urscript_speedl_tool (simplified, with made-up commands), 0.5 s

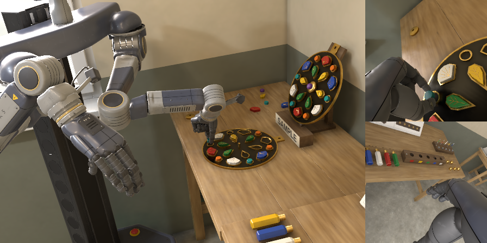R -187 439 632, 0 100 0, 85 0 -53, 96, tips 15 -12 123, 21 106 124, 4 106 125, -13 107 122, -28 104 102. L 10 719 1208, 0 100 0, 33 0 -94, 3, tips 15 -35 124, 16 -62 125, 6 -45 63, -10 -43 56, -22 -42 51. Base. Camera 752, -6 47 88, 99 12 0

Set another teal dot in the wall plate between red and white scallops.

right: speedl(in_tool([0.000, 0.000, 0.000, 0.00, 0.00, 0.00]), a=5)
right: rq_move(0)
right: set_thumb([0.000, 0.000, 0.000])
right: set_index([0.000, 0.000, 0.000])
right: set_middle([0.000, 0.000, 0.000])
right: set_ring([0.000, 0.000, 0.000])
right: set_little([0.000, 0.000, 0.000])
left: speedl(in_tool([0.002, 0.002, 0.024, 0.00, 0.00, 0.00]), a=5)
left: rq_move(255)
left: set_thumb([-0.001, 0.025, 0.009])
left: set_index([-0.002, -0.024, 0.009])
left: set_middle([0.000, 0.000, 0.000])
left: set_ring([0.000, 0.000, 0.000])
left: set_little([0.000, 0.000, 0.000])
set_base([0.000, 0.000, 0.000])
